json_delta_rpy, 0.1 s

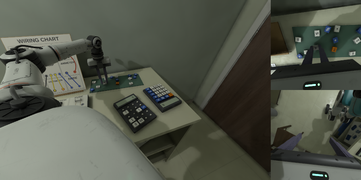R 300 -410 325, 0 0 -100, 0 100 0, 128. L 340 641 34, 0 0 -100, 93 -36 1, 24. Base. Head 49 40. Camera 126 64 436, 51 57 -64, 75 -66 0

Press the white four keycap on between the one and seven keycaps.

{"left": {"position": {"x": -1.1, "y": -8.6, "z": 6.6}, "rotation": {"roll": 0.2, "pitch": 0.2, "yaw": -3.8}, "grip": 0.00}}
